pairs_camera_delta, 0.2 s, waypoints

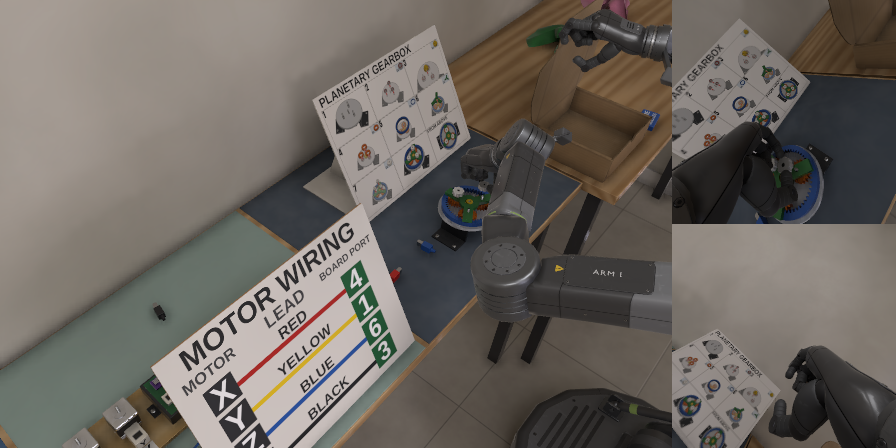R 454 -339 1182, -64 20 74, -65 -66 -38, 20, tips 17 23 107, 17 71 108, 7 44 74, -10 41 66, -21 39 59. L 311 -77 1263, 1 70 72, 39 66 -65, 10, tips 18 -29 106, 18 -64 108, 6 -44 64, -10 -42 57, -22 -41 52. Base. Camera 958, 0 -70 -72

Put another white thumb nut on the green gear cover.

R: position x=+0 y=+0 z=+0 rotation rx=+0.0 ry=+0.0 rz=+0.0 grip=+1 thumb thumb_x=+0 thumb_y=+0 thumb_z=+0 index index_x=+0 index_y=+0 index_z=+0 middle middle_x=+0 middle_y=+0 middle_z=+0 ring ring_x=+0 ring_y=+0 ring_z=+0 little little_x=+1 little_y=+0 little_z=-1 | L: position x=+0 y=+3 z=+2 rotation rx=+0.1 ry=+0.0 rz=+0.0 grip=-3 thumb thumb_x=+0 thumb_y=-1 thumb_z=-1 index index_x=+1 index_y=+3 index_z=-1 middle middle_x=+0 middle_y=+0 middle_z=+0 ring ring_x=+0 ring_y=+0 ring_z=+0 little little_x=+0 little_y=+0 little_z=+0 | base forward=+0 left=+0 turn_left=+0.0
